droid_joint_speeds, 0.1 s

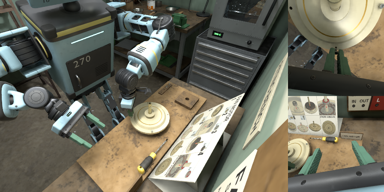R joints 125 73 -118 136 -141 43 64, 478 -243 230, 75 32 -58, 40 -92 1, 73. L joints 112 7 -110 95 -85 71 121, 412 -26 102, 0 0 -100, 57 -82 0, 8. Torso joints 485. Base. Camera 807 -335 694, -50 51 -69, 73 69 -2

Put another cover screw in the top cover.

[0.00, 0.00, 0.00, 0.00, 0.00, 0.00, 0.00, 0.34, -0.04, -0.01, -0.03, -0.02, -0.03, -0.03, 0.00, 1.00, 0.000, 0.000, 0.000, 0.00]
